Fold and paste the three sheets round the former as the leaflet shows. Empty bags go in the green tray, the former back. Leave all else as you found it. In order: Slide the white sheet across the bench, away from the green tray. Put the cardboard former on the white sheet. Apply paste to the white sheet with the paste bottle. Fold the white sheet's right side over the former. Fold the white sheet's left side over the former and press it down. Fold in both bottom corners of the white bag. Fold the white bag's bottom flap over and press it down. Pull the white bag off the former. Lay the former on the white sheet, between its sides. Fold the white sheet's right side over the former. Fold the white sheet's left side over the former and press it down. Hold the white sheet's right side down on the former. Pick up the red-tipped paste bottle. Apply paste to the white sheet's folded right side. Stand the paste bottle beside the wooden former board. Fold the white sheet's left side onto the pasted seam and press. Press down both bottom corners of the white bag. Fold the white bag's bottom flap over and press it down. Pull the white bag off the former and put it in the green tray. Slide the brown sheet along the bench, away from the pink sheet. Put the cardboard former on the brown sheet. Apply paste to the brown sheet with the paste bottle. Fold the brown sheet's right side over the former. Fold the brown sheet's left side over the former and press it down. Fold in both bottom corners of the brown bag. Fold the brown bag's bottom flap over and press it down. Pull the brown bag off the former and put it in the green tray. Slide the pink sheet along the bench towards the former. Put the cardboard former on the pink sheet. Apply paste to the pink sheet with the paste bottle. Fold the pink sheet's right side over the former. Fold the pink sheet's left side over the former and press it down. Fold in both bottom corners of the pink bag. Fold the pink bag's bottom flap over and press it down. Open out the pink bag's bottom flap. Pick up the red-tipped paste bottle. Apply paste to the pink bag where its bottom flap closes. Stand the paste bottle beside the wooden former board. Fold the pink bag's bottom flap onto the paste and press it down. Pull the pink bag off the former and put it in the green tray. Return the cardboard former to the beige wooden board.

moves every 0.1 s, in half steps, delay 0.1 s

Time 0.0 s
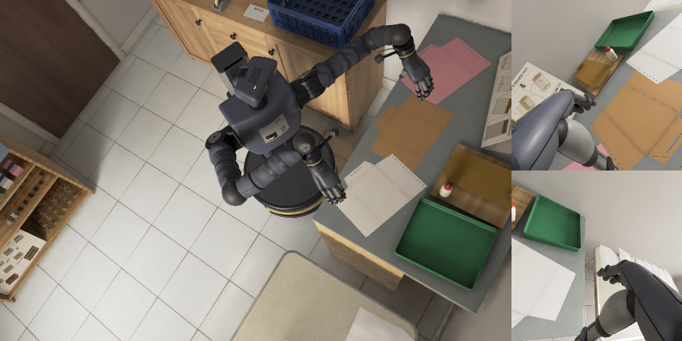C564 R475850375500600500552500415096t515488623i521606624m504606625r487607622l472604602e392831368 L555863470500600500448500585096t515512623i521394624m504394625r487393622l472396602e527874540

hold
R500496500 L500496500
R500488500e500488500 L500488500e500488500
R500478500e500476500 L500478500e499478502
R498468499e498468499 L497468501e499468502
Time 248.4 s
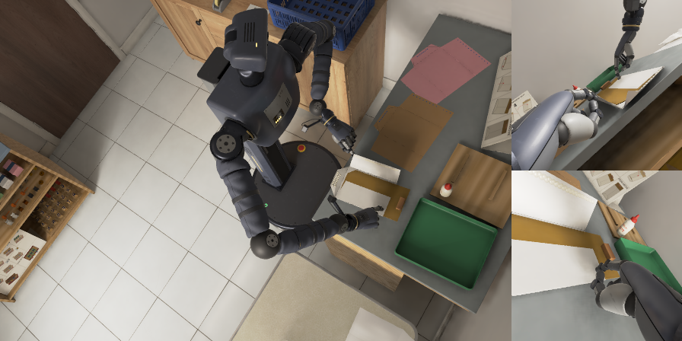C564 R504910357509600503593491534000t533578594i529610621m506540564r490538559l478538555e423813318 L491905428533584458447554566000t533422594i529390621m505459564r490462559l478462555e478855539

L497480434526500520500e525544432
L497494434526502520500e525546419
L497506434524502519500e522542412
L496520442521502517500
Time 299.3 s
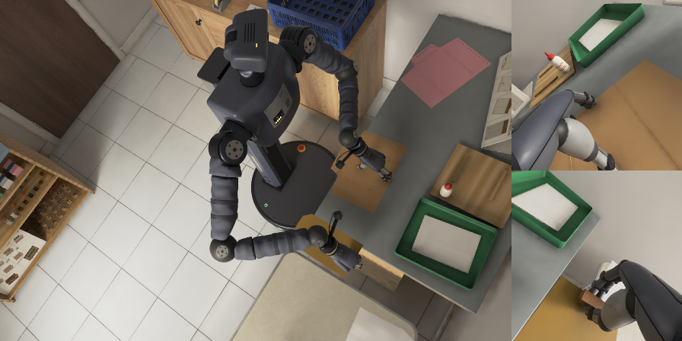C564 R484888316500600500583500444015t515530624i523560626m506560625r490543556l478542550e384827319 L513908404503600498417504556096t517516621i524394624m506392626r490459567l479461560e496866500

Rt501518494i499492497m500493497
L496508500t499496501m502506500
Rt500515495i499493497m500494497 L483508489503504504500
Rt500514496i499494498m500495498 L467508477503506504500t499496502
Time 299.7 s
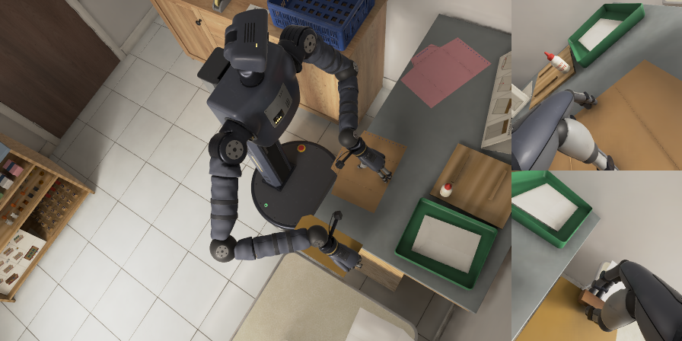C564 R484888316500600500583500444015t515530624i523560625m507560625r490543556l478542550e384827319 L513908404503600498417503556096t515514622i524394624m506393625r490459567l479461560e496866500

Rt500513496 L452508467501506503500t500496501
Ri499495498 L444508461501508503500
Rt501512496 L447508462
Ri500495499m499495498 L455508469501506503500t503497501
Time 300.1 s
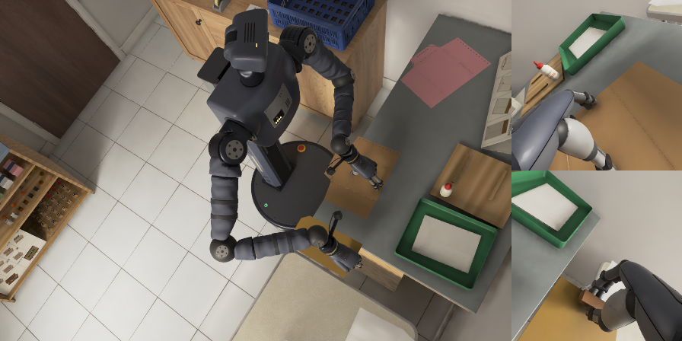C564 R484888316500600500583500444016t514530624i523560625m507560625r490543556l478542550e384827319 L502908395503600498420503560096t513512622i524394624m507394625r490459567l479461560e491869492

Rt501512497 L470502480t503499500
L485496490t503502500m501504502
L495476497t502505499e510494489
L500452500t500502500
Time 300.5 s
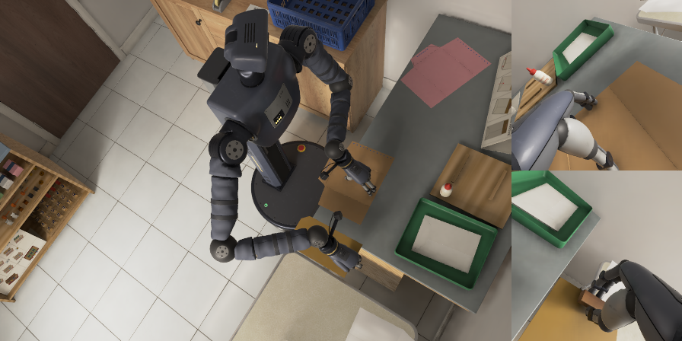C564 R484888316500600500583500444016t514529624i524560626m506560625r490543556l478542550e384827319 L498907393502600498421502561096t516512622i524394624m508397626r490459567l479461560e490870489

L506436501497498501500t499500501m499497500
L513432502495496502500t499492503i500506502m499500499
L527450505487490503500t499484502i500517501m499509498
L540474505479482501500i500516501m499509499
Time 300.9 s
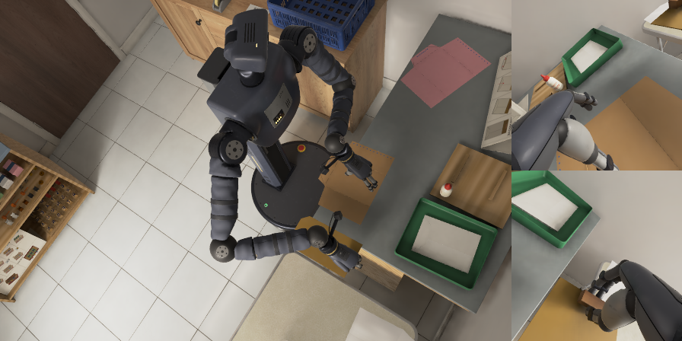C564 R484888316500600500583500444016t514530624i524560626m506560625r490543556l478542550e384827319 L500894393501600494420504559096t515510624i524398625m507397626r490459567l479461560e493869487

L549488505474480503500t500489500m500511500
L553494506472478502500m500505500
L553496506472476502500m500505500e497500537
L553498506472476502500t500500498m500503500
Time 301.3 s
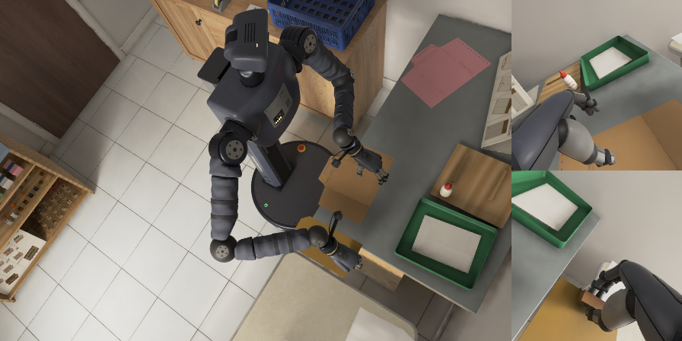C564 R484888316500600500583500444016t514530624i524560626m506560625r490543556l478542550e384827319 L512891393502596473410514541070t515495625i524411625m506410625r490459567l479461560e492868495

L554498505472478502500t500502500i499503500m500504500r500500499l500500499
L551500505472478502500t500499500i500501500m500501500
L551498505470478503500
L551498505470478503500i500499500
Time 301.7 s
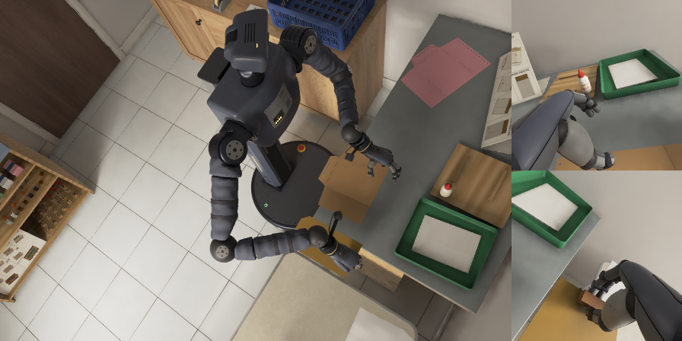C564 R484888316500600500583500444016t514530624i524560626m506560625r490543556l478542550e384827319 L524890393507588453404519522068t515495625i524413625m506412625r490460566l479461559e489869501

L551498505472476502500l500500501
R501500503t502512496m500496498 L550498503472476502500e481506502
R514504521 L550500503472476502500e482506500
R529508546 L552498504472478502500
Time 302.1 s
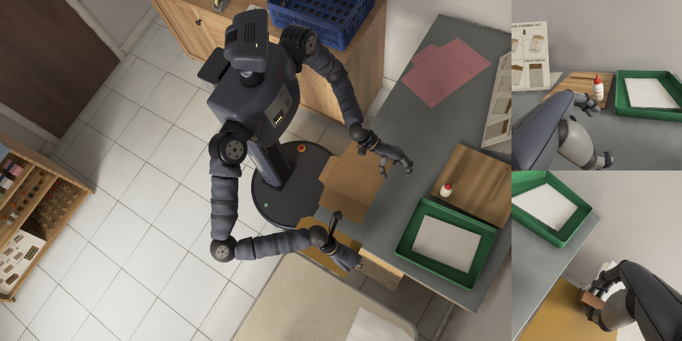C564 R485888317500600500583500444016t515530624i524560626m506561625r490543556l478542550e385828320 L536889394515577437402520500068t515495624i524412625m506412625r490460566l479461560e485870502

R544510569e551532510 L551498505472478502500
R553512582 L551500505472476502500
R555512586 L550500503472476502500
R554514588 L550498503471478504500
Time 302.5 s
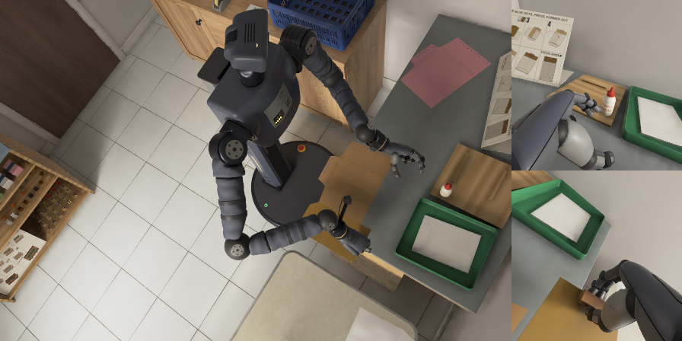C564 R495890332500600500583500444016t515530624i524560626m506560625r490543556l478542550e394834322 L546889394525564427403517482068t515495624i524412625m506412625r490460566l479461560e481872500

R554514588 L550498503471478504500e479508470
R555514586 L550500503472476502500e490504470
R555514586 L550500503472476502500e503502472
R556514589 L548498502472478502500e511500474
